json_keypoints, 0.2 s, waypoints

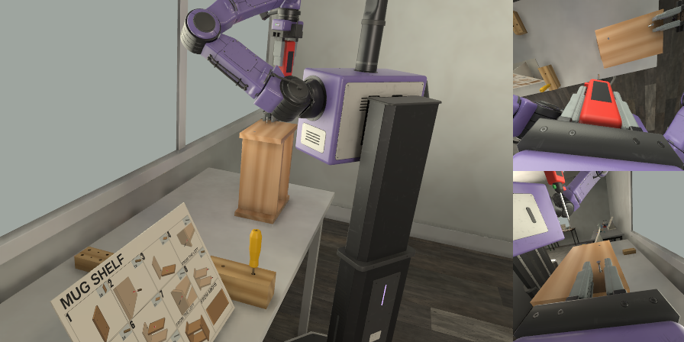R 495 31 1097, -67 74 -5, 74 67 0, 24. L 257 146 1336, 1 0 -100, 28 -96 0, 46. Base. Camera -866 910 1458, 80 -49 -34, -50 -86 7
{"right": {"points": [575.8, -57.2, 1103.4, 478.9, 16.7, 1097.5, 511.4, 46.2, 1097.4]}, "left": {"points": [255.2, 146.4, 1456.4, 266.1, 114.7, 1336.6, 247.7, 178.0, 1336.3]}, "base": [0.0, 0.0, 0.000]}

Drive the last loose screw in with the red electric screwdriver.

{"right": {"points": [597.0, -111.1, 1123.4, 501.3, -37.2, 1107.1, 534.1, -8.0, 1106.7]}, "left": {"points": [317.3, 118.9, 1448.6, 326.6, 92.2, 1328.6, 310.9, 146.0, 1328.6]}}
